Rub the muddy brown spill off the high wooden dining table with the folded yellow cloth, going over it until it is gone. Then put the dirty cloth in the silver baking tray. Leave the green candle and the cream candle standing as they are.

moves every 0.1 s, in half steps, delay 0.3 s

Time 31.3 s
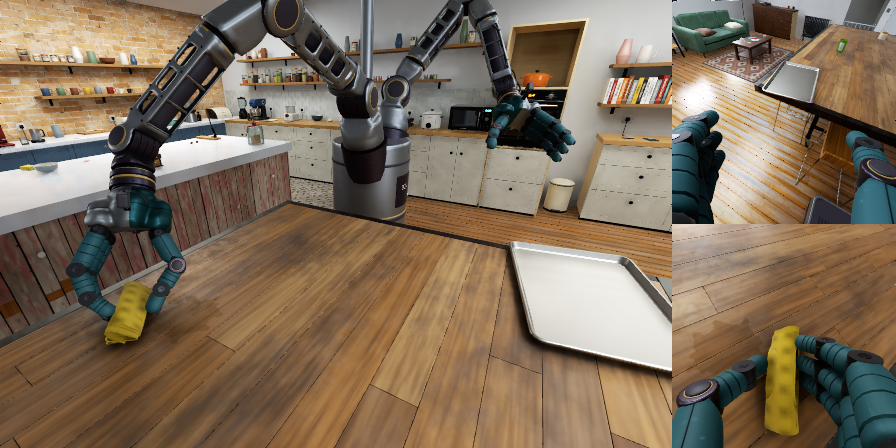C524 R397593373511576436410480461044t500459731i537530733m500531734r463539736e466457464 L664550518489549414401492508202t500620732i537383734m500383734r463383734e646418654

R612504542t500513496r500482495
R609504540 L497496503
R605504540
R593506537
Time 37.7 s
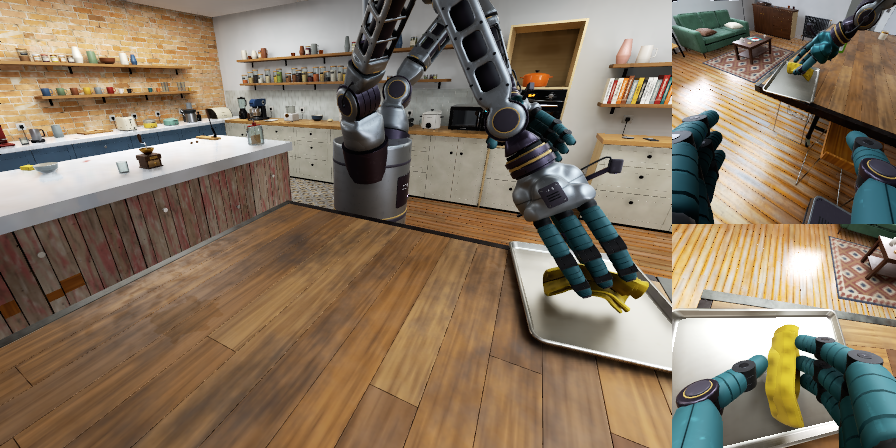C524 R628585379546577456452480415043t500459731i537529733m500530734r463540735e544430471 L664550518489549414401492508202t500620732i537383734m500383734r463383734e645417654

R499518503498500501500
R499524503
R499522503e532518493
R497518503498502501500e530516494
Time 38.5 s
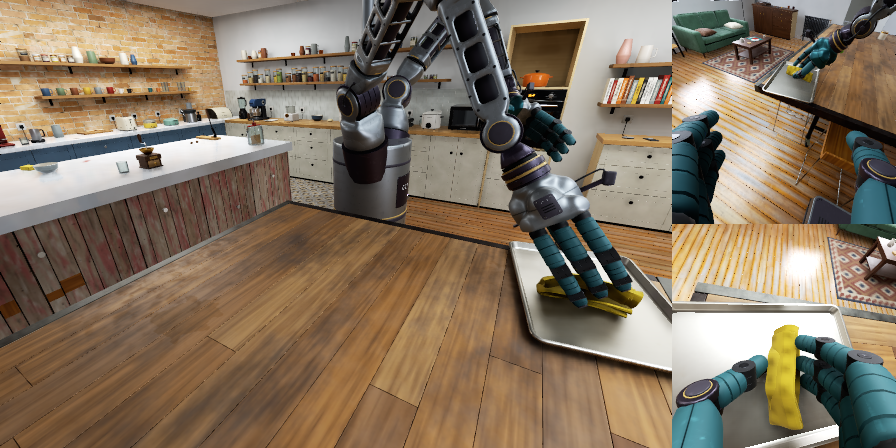C524 R628591379546576455452479415043t500459731i537529733m500530734r463540735e550433469 L664550518489549414401492508202t500620732i537383734m500383734r463383734e645417654

hold
hold
hold
hold
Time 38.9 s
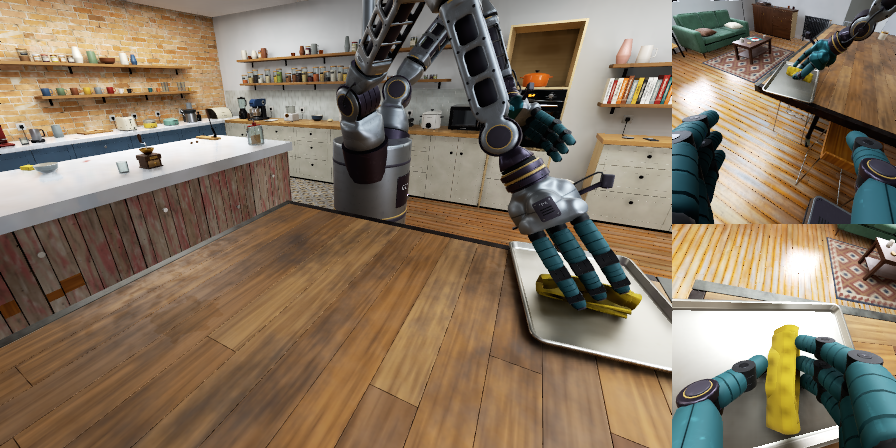C524 R627592379546576454452478415043t500459731i537529733m500530734r463540735e551433469 L664550518489549414401492508202t500620732i537383734m500383734r463383734e645417654

R501494504
R501492504
hold
Rm500498500
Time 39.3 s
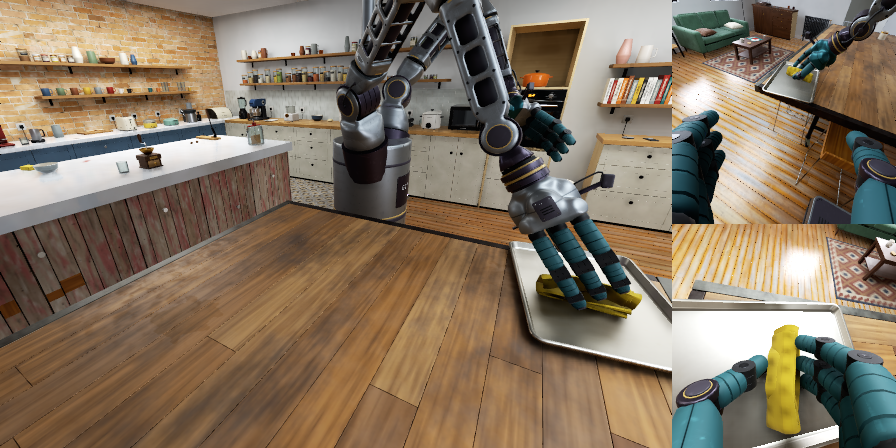C524 R628592379546576454452478415043t500459731i537529733m500530734r463540735e551433469 L664550518489549414401492508202t500620732i537383734m500383734r463383734e645417654

hold
hold
Rt500508498i500499500m500499499r500491497
Rt500499500i500499500m500500499r500499500
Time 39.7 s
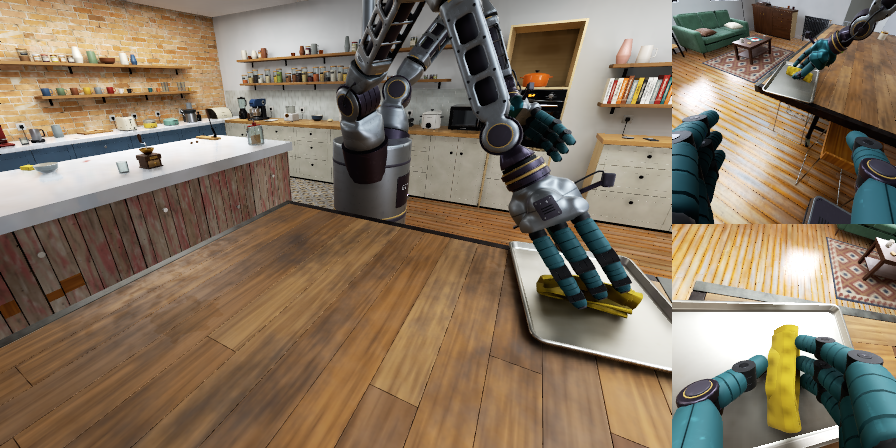C524 R628592379546576454452478415043t500459731i537529733m500530734r463540735e551433470 L664550518489549414401492508202t500620732i537383734m500383734r463383734e645417654

Ri500501500m500501500r500501500
Rt500499500i500502500m500502500
Rt500499500i500503500m500503500r500500499
Rt500498500i500504500m500503500r500501500
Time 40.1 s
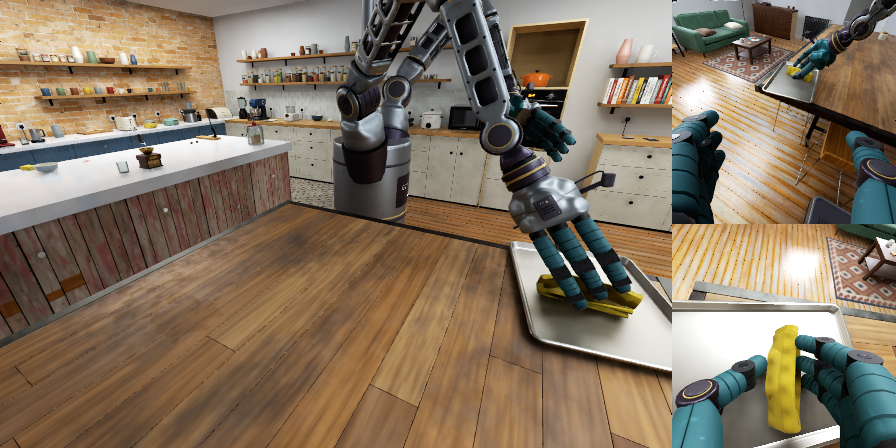C524 R628592379546576454452478415046t500456731i537530733m500531734r463543735e551433470 L664550518489549414401492508202t500620732i537383734m500383734r463383734e645417654

Rt500491500i500514500m500513500r500506499
Rt500483500i500520501m500520500r500513499
Rt500480500i500521501m500521500r500515499
Rt500487501i500514501r500509500
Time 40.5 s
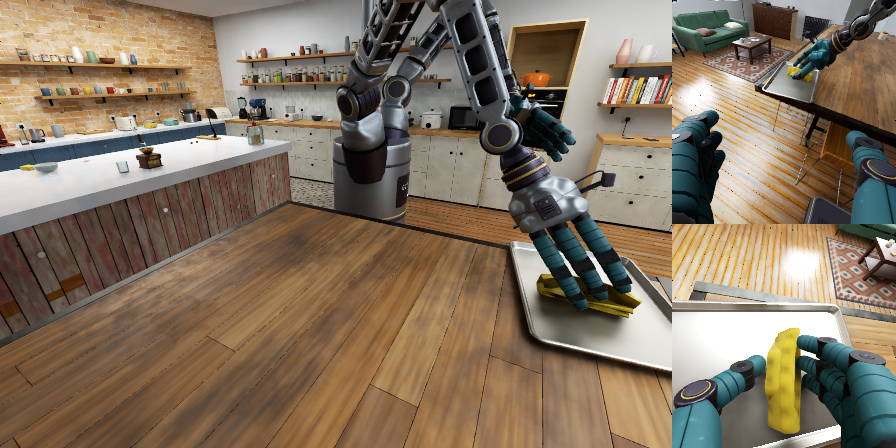C524 R628592379546576454452478415054t500453731i537536733m500536734r463545735e551433470 L664550518489549414401492508202t500620732i537383734m500383734r463383734e645417654

Rt500494500m500507500
Rt500499500i500503500
Rt500494500i500508500m500508500r500506500
Rt500489500i500513500m500513500r500511500
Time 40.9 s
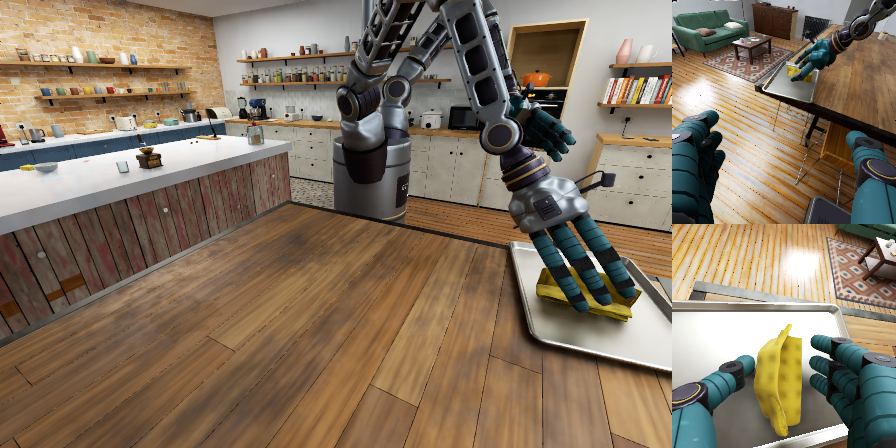C524 R628592379546576454452478415092t500436732i537556735m500556734r463558735e551433470 L664550518489549414401492508202t500620732i537383734m500383734r463383734e645417654

Rt500484500i500517500m500517500r500516500
Rt500485500i500515500m500514500r500514500
Rt500490500i500509500m500509500r500509500
Rt500496500
